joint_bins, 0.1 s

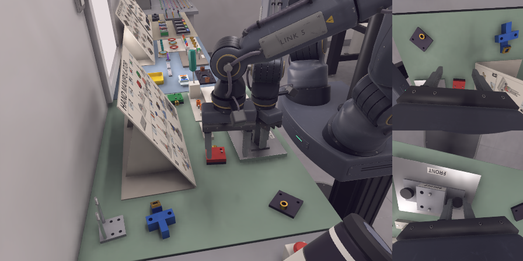R joints -46 48 4 102 -23 47 51, 328 106 819, 1 0 -100, -29 96 0, 23. L joints 8 22 12 98 -28 64 -80, 458 244 907, 0 0 -100, 99 -12 0, 72. Torso joints 430. Base. Camera 587 753 1323, -10 -82 -56, -99 14 -4

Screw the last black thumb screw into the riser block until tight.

120 128 118 128 138 126 160 0 128 128 128 128 128 128 128 167 128 128 128 128
